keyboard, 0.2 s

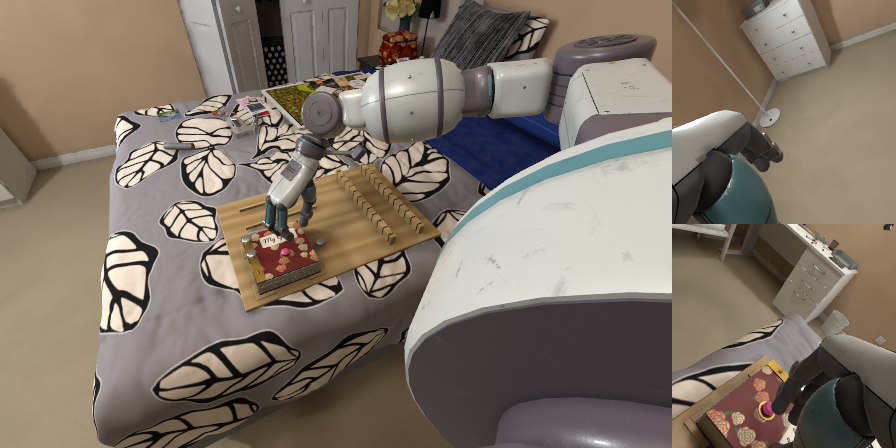R -96 495 491, -2 100 2, -73 0 -69, 29, tips 22 33 153, 34 83 154, 9 83 154. L -712 225 -61, 0 100 0, 87 0 -50, 119, tips 22 14 152, 30 -130 154, 6 -130 154. Base. Head -60 45. Camera 1299, 0 71 71, 100 0 0

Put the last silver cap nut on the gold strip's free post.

R> d14 w7 q20
